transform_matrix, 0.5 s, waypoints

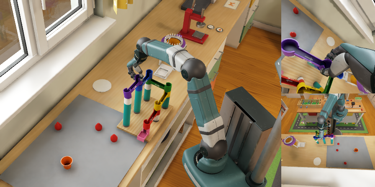R 114 -573 273, -20 30 -93, 30 -89 -35, 31, tips 15 21 124, 21 67 125, 4 67 126. Base. Camera 854 676 1573, -37 -61 -70, -88 48 5
matrix: 0.932 0.303 -0.197 0.114 0.351 -0.887 0.300 -0.573 -0.084 -0.349 -0.933 0.273; gripper: 0.031; thumb: 0.015 0.021 0.124; index: 0.021 0.067 0.125; middle: 0.004 0.067 0.126
base: 0.000 0.000 0.000

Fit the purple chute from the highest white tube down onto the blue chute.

matrix: 0.928 0.313 -0.202 0.113 0.363 -0.883 0.298 -0.573 -0.085 -0.350 -0.933 0.268; gripper: 0.017; thumb: 0.017 0.034 0.121; index: 0.020 0.058 0.122; middle: 0.004 0.060 0.123
